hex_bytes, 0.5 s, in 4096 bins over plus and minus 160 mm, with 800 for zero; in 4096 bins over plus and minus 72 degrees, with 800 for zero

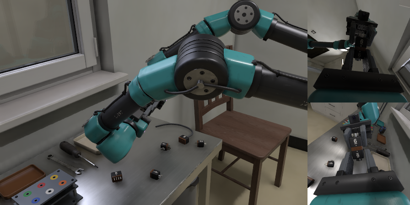R -43 412 878, -43 25 -86, -83 -48 28, 34. L -46 389 832, 44 -25 86, -83 -48 28, 26. Camera 1313, -1 41 91, 100 3 0

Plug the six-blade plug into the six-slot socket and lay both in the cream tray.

7CC8057AA7F880880188C7F07FD7FC800800800FFF
